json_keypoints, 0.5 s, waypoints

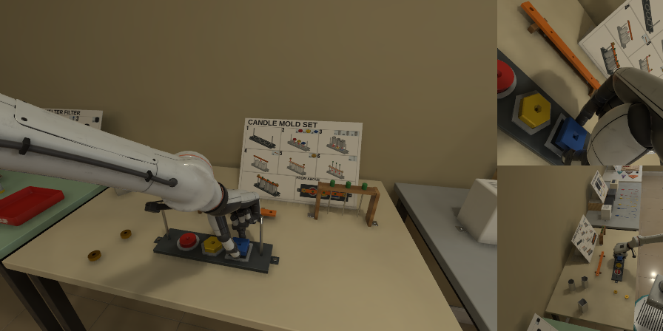R 530 -70 47, 7 -24 -97, 95 30 -1, 26, tips 21 32 177, 22 95 178, 9 64 90, -14 61 80, -31 59 72. Base. Camera 157 -332 495, 77 46 -44, 51 -86 -2
{"arm": {"points": [521.7, -42.0, 163.2, 507.8, -77.4, 47.1, 551.7, -63.5, 46.7], "thumb": [21.0, 32.2, 176.7], "index": [21.5, 95.4, 178.3], "middle": [9.3, 63.7, 89.9], "ring": [-14.1, 60.7, 79.7], "little": [-30.9, 59.3, 72.3]}, "base": [0.0, 0.0, 0.000]}

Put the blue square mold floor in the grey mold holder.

{"arm": {"points": [522.6, -42.0, 155.1, 516.3, -74.2, 38.7, 545.6, -65.2, 38.6], "thumb": [20.8, 35.8, 175.8], "index": [21.8, 90.6, 177.4], "middle": [9.4, 62.6, 92.7], "ring": [-14.0, 59.5, 82.2], "little": [-30.0, 58.5, 74.2]}, "base": [-0.1, -0.1, 0.000]}
